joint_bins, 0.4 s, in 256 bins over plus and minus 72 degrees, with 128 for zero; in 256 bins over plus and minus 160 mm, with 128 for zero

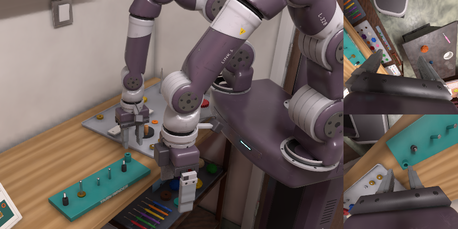R joints 11 26 33 111 1 8 71, 358 -244 86, 0 0 -100, 99 13 0, 39. L joints -4 8 23 114 0 36 4, 378 169 233, 0 0 -100, 0 100 0, 94. Torso joints 737. Base. Camera 623 717 743, -33 -81 -48, -93 36 5

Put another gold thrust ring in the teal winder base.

160 121 144 140 133 107 112 105 128 128 128 128 128 128 128 255 128 128 128 128
